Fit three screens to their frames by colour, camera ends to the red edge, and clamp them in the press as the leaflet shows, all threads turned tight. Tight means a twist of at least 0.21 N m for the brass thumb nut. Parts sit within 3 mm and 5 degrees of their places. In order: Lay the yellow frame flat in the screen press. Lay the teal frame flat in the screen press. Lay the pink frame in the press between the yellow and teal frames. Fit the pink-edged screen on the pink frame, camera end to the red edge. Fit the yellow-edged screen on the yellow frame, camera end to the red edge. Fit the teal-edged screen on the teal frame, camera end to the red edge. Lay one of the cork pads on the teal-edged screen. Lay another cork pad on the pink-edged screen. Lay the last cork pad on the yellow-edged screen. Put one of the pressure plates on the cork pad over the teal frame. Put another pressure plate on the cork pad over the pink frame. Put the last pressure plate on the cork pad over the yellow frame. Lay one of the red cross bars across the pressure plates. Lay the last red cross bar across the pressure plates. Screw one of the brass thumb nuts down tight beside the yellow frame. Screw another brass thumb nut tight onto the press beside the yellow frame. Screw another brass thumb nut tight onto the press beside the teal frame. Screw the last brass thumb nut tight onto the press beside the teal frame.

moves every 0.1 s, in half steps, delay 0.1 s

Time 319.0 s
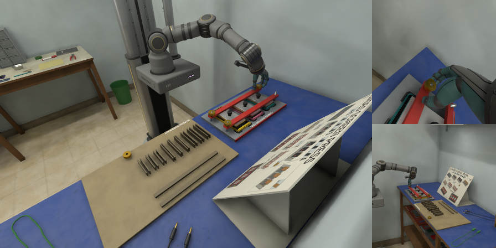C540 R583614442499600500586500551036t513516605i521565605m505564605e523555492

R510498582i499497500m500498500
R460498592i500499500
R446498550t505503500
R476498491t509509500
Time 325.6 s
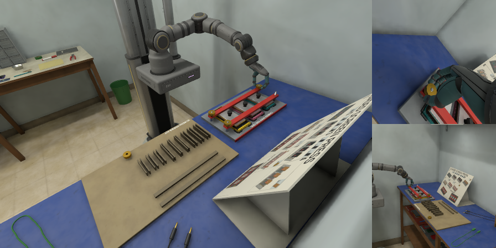C540 R582614448500600500571500429027t511519604i522558605m504560606e515555526

Ri499509499m501506499
Ri498507500m501503499
Rt501498500i498502500
hold
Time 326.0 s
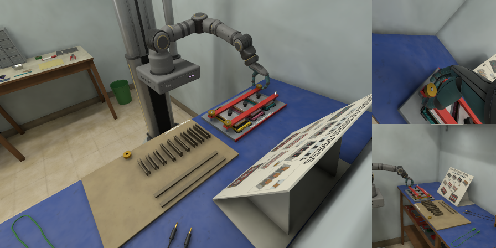C540 R582614448500600500570500429040t512514604i520566605m505566605e515555527

hold
R500486498i500499500
R500466498
R488444491502502500500
R467430479502504500500
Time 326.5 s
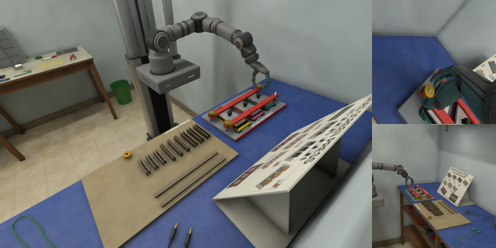C540 R581610448500600500570500429040t513513604i520565605m505566605e514553527

R438442461502510500500
R412466446500514500500e492474502
R395492435500516500500e496482498
R389504431500516500500e500484492
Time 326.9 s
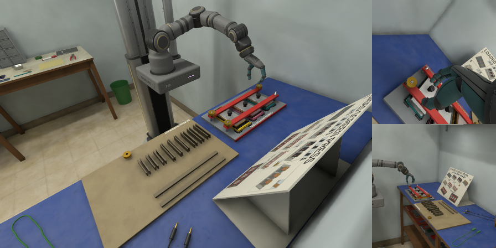C540 R568603440500600501565500424040t513513604i520565605m505566605e513547527

R387506429500518500500e505484480
R387506429500518500500e507482476
R385506429500518502500e511484467
R387506429500516502500e514488461
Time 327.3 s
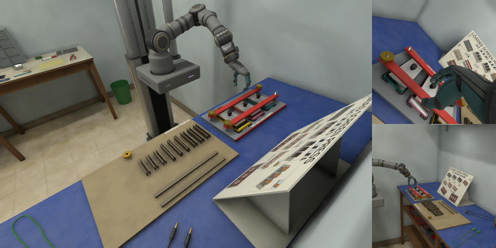C540 R549604428501600500557500418040t513513604i520565605m505566605e514544523

R385506429500518502500e518494453
R387506429500518500500e518490445
R387506429500518500500e519494437
R387506429500518500500e517492429
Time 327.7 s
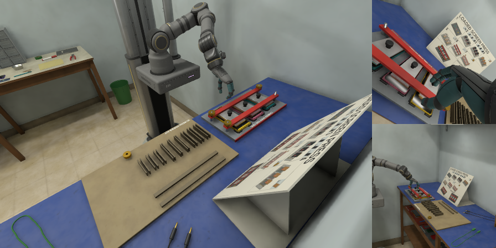C540 R529605416501600501548500412040t513513604i520565605m505566605e517542513

R385506429500518502500e517496421
R387506429500518500500e512496415
R387506431500516500500e508500408
R387506431500516500500e504502404
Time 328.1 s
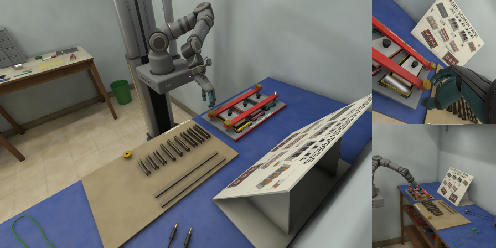C540 R509606403501600501539500408040t513513604i520565605m505566605e519541498

R387506429500518500500e498504400
R387506429500518502500e489504396
R387506429498518502500e481508397
R387506431498518500500e473510395
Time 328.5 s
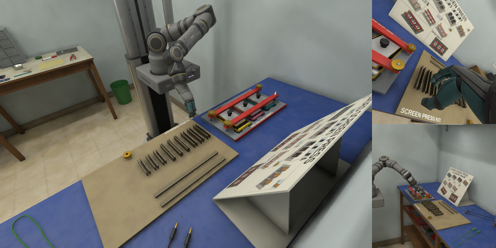C540 R489607391500600501529501404040t513513604i520565605m505566605e518542480

R387506431498518500500e465512395
R387506429500518500500e457512398
R387506431500518500500e450516400
R387506431500518500500e444518406
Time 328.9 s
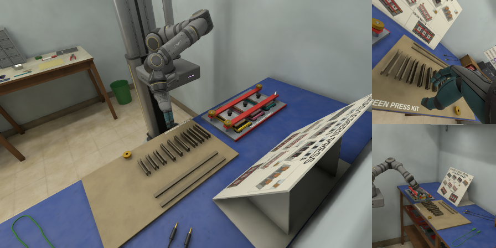C540 R470608379501600501518501402040t513513604i520565605m505566605e511544462

R385504431498516500500e438522411
R387506431498516500500
R387506431498518500500
R389506431498518500500
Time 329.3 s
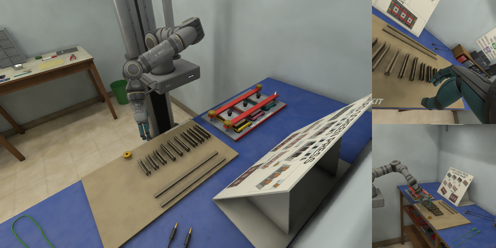C540 R450609367501600501508501400040t513513604i520565605m505566605e499548446

R403514440498516500500
R424524453500512502500e440534455
R455532470e463532472
R477530485
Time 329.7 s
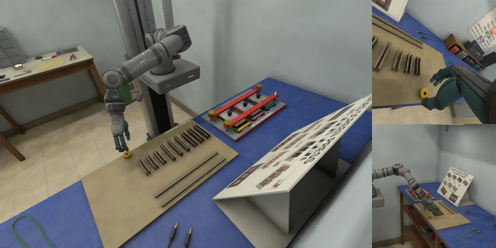C540 R435613358500600501500501400040t513513604i520565605m505566605e487552437

R492524494498502500500
R498514498
R500508500
hold
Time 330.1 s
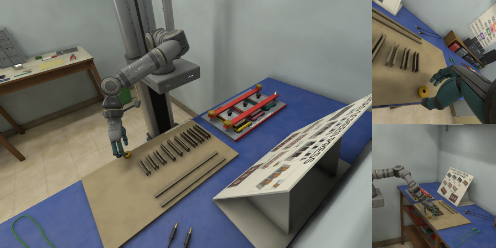C540 R434616357500600500499500400040t513513604i520565605m505566605e486554437

hold
hold
hold
R504512498500498500500
R506526496
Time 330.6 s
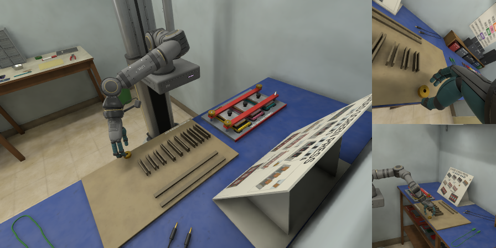C540 R434617357500600500500500400040t513513604i520565605m505566605e486554437

R506536496
R504534498
R502524500
hold
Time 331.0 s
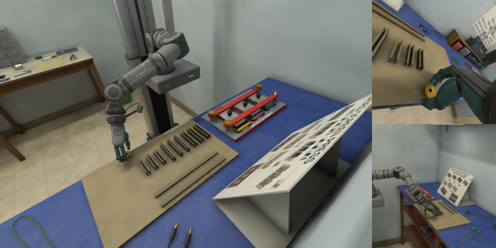C540 R435623357500600501500501400040t513513604i520565605m505566605e486556436

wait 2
Rt500503500i500497500m500498500
Rt500505500i500495500m500495500
Ri500495500
Rt500504500i500495500m500495500
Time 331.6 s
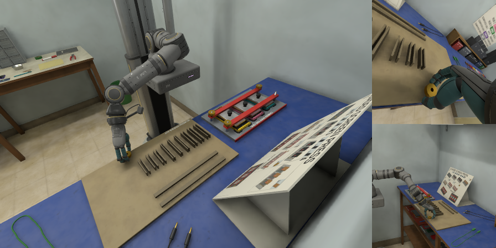C540 R435623357500600500500500400032t513517604i520561605m505562605e486557436

Rt500504500i500495500m500495500
Rt500504500i500495500m500495500
Rt500504500i500495500m500495500
Rt500501500i500499500m500499500
Rt500506499i499498499m500498499
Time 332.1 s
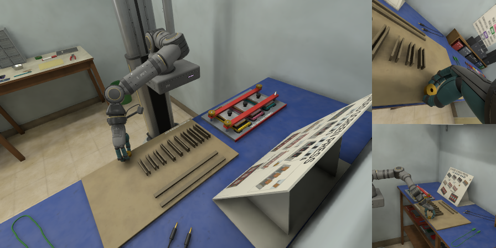C540 R435623357500600500500500400025t513519605i520556606m505557606e486557436

Rt501511497i499496498m500496498
Rt501514496i499494498m500494497
Rm500494498
Rt501513497i499493499
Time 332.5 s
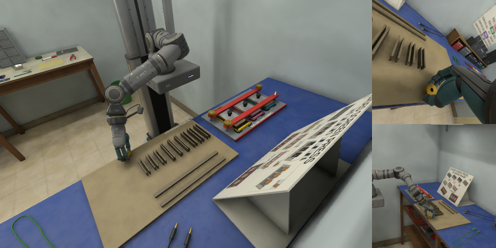C540 R435623357500600500500500400023t513521604i520556605m506557605e486557436

hold
R500494500m500493498
R500472500
R502446502e508480508
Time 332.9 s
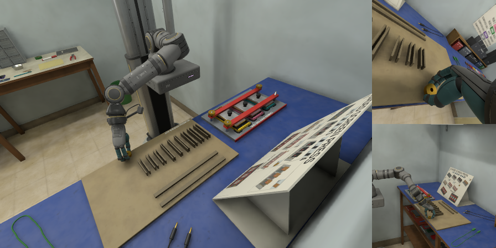C540 R435622357500600500500500400023t513521604i520556606m506557605e486556436

R516422507498496502500
R535418516500490502500
R569436529500482500500
R596462544500474500500e562466549
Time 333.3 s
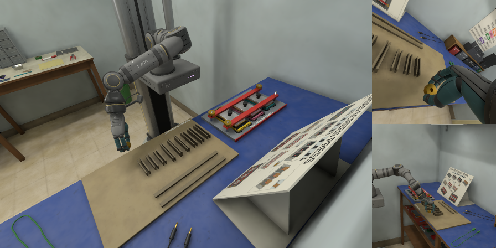C540 R440609359500600500505500400023t513521604i520556606m506557605e490550440

R616482553500470500500e571478557
R623490557500468500500
R625494555502466500500
R625494555502466500500e557480570
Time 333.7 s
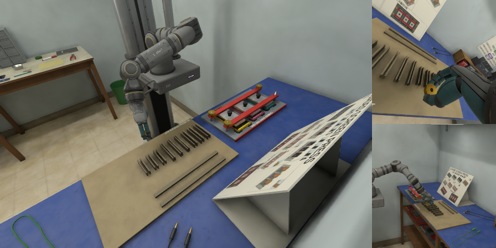C540 R461607369500600499524499403023t513521604i520556606m506557605e503545451

R625494555502466500500e551482572
R625494557502468498500e549486576
R625494557502468498500e541486576
R623494557502468498500e537488576
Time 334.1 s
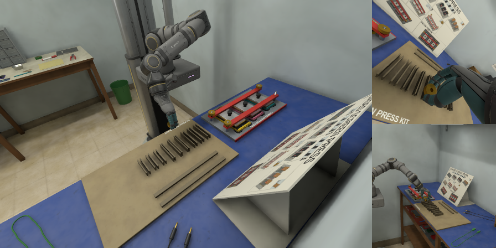C540 R483606378500600500542500409023t513521604i520556606m506557605e512542464

R623494555500466500500e531490575
R623492555500466500500e525492573
R623492555500466500500e521492573
R623492555502468500500e515492567
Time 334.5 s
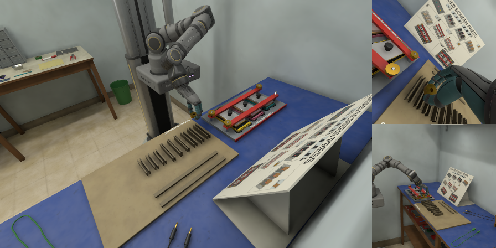C540 R504605388500600499560500420023t513521604i520556606m506557605e517541478

R623494555502468500500e513494563
R623494555502468498500e509496558
R623494555500466498500e508502554
R623492555500466498500e506504548
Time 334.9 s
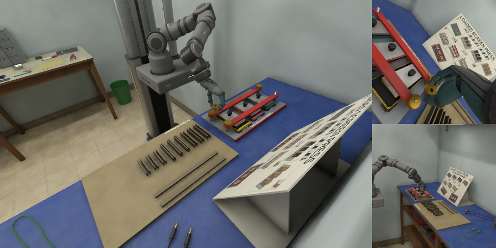C540 R526604398500600500574500433023t513521604i520556606m506557605e519540488

R623492555500466500500
R623492555500468500500
R621492555500468500500
R621492555500468498500e503508522
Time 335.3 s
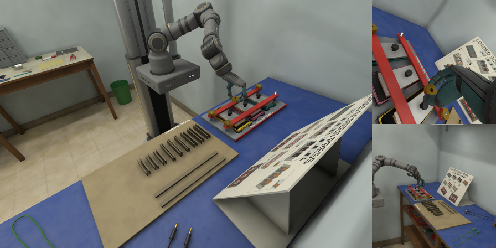C540 R548602408500600499586500449023t513521604i520556606m506557605e519541495

R623492555502468498500e505514514
R623494555502468498500e506518508
R623494555500468500500e506516500
R621494555500466500500e506518492
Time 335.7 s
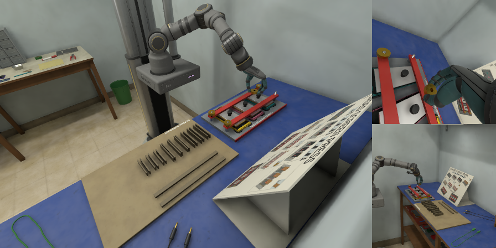C540 R569601418500600500594500467023t513521604i520556606m506557605e520543497

R621492555500466498500e507520482
R616496553500468498500e509528474
R598512544500474498500e507528472
R571528531500482498500e507530474
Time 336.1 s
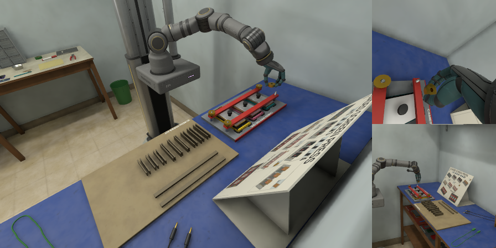C540 R590601427499600500599501486023t513521604i520556606m506557605e521548493

R541532516500490498500
R516530505
R504520500500498498500
R498514498
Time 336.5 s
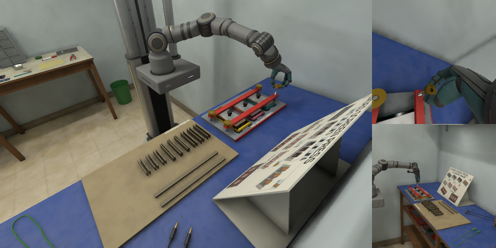C540 R595607429500600500600500490023t513521604i520556606m506557605e522551491

hold
hold
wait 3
R498500500
R498504500
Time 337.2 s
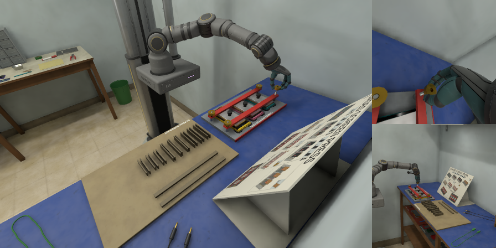C540 R595608429500600500600500491023t513521604i520556606m506557605e522551491

R498508502
R496512500
R496512500
R498512500
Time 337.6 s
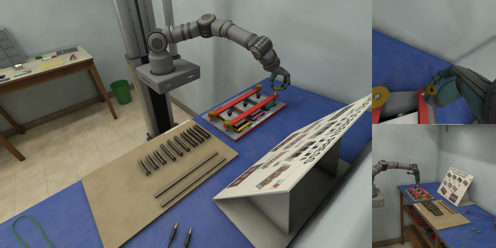C540 R595610430500600500600500491023t513521604i520556606m506557605e522552491

R498512500
R498512500
R498512498
R500510498
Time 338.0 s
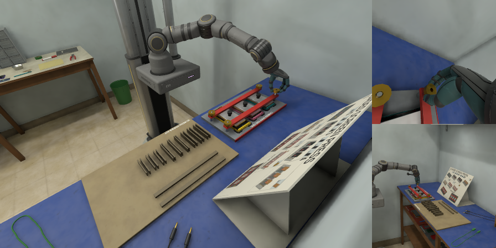C540 R595612430500600500600500491023t513521604i520556606m506557605e522553491

R500508498
hold
hold
hold
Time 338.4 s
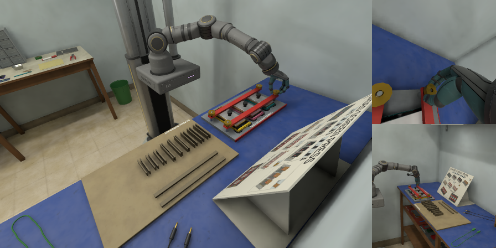C540 R595613430500600500600500491024t513520604i520556606m505557605e523553491

R498502500t501507499i500496499m499497499
R496502500t501500500i500499500m500499500
R494502494t500499500i500501500m500501500
R495502486t500498500i500502500m501502500
R514502491t500498500i500502500m500502500
R530500509t500497500i499502500m500503500
R522500545t500497500i499504500m500504500
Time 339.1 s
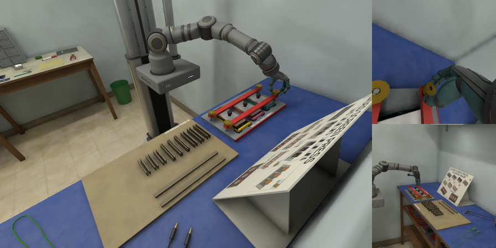C540 R597614429500600500600500491032t512515605i520559606m506560605e523555489

R497498570i500503500e501488568
R462500536
R437498473i500502500
R456498414i500501500
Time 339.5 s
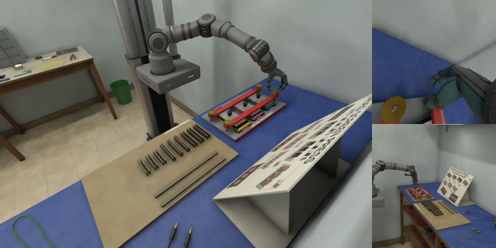C540 R593614435501600499600499491035t513515604i520562606m506563605e522552497

R500498404
R540502448m498490498
R561500519i498493499m499495499
R544500586m499499500e506504556
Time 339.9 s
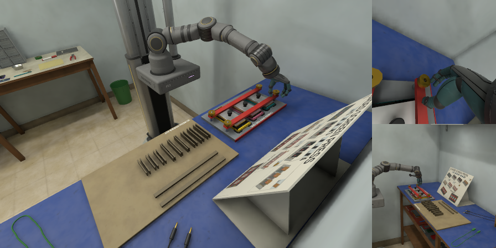C540 R597614426500600500600500491034t513516604i520563606m506562605e522555486

R500498594e502484594
R456498548t507507500i500501500e499476574
R431498475e497480518
R454500414t501502500
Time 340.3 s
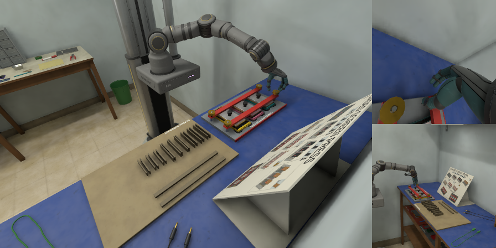C540 R593614435501600499600499491035t513516604i520563605m505563605e522552497

R498500404
R540502448i500499500m498490498
R561500519i499493499
R544498584i500497500m500499500
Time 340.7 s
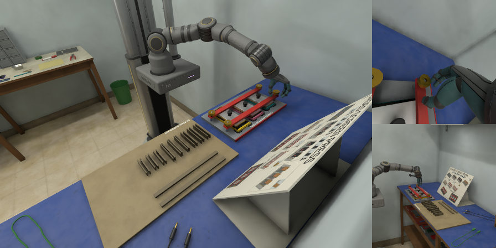C540 R597614426500600500600500491034t513516604i520563605m505562605e522556486

R498498594i500499500
R454498548t507507500e499474574
R433500475t505507500e497482518
R454500414t501502500e502510448
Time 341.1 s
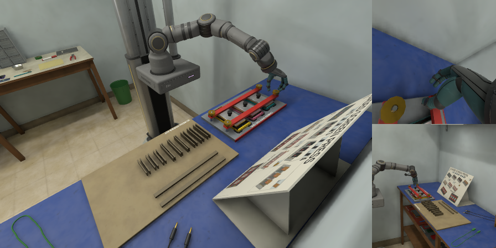C540 R593614435501600499600499491034t513516604i520562605m505563605e522552497

R500498404
R540502448m498491498
R561500519
R542500584m500499500
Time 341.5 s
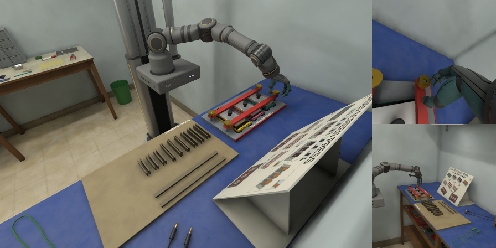C540 R597614426500600500600500491034t513516605i520563605m505562605e522556486

R498498594
R454498548
R433500475t505507500
R454500414t501502500e500506448
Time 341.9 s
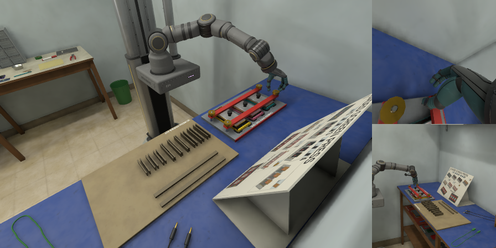C540 R593614435501600499600499491035t513516605i520562605m505563605e522552497

R500500404
R540502448m498491498
R561500519
R542498584m500499500
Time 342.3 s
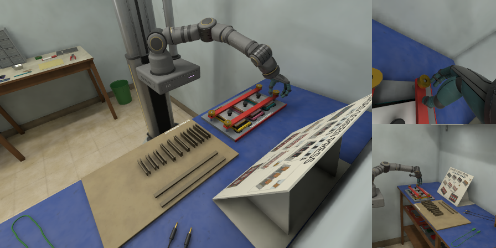C540 R597614426500600500600500491034t513516605i520563605m505562605e522556486

R498500594
R454498548t508507500e499474574
R433500475e497482518
R454500414t501502500e500504448
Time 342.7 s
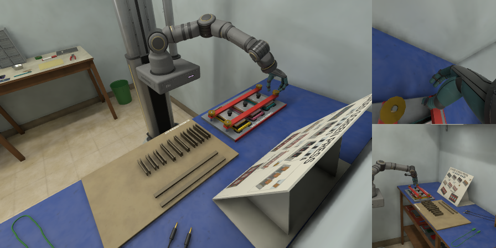C540 R593614435501600499600499491034t513516604i520562605m505563605e522553497

R498500404e498520410
R540502448e499530428
R561500519m499496499e501524482
R544498584m500499500e504502556
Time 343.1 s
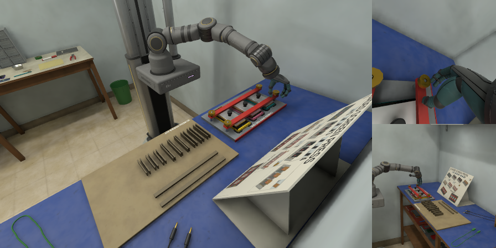C540 R597614426500600500600500491034t513516605i520563605m505562605e522556486

R498498594
R454498548t508507500
R431500475
R454500414t501502500
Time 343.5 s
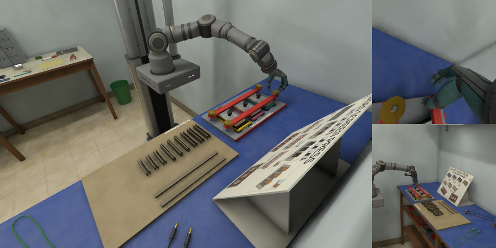C540 R593614435501600499600499491034t513516605i520562605m506563606e522552497

R500500404
R540502448
R561500519m499496499
R542498584e506504556
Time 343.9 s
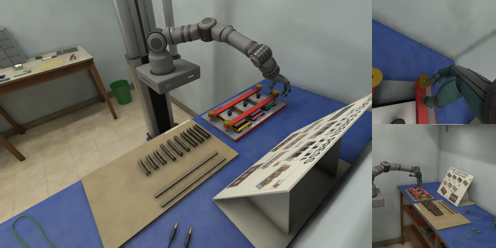C540 R597614426500600500600500491034t513516605i520563605m506563605e522556486

R498498594e504488594
R454498548t508507500
R431500475m500501500
R454500414t501502500
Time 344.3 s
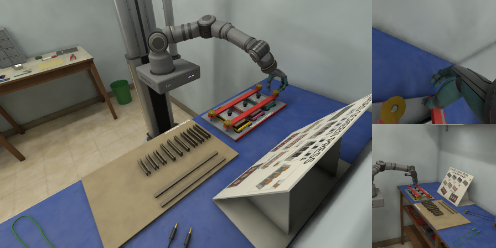C540 R593614435501600499600499491034t513516605i520562605m505563605e523553497

R500500404
R540502448m498490499
R561500519
R542498584m500499500
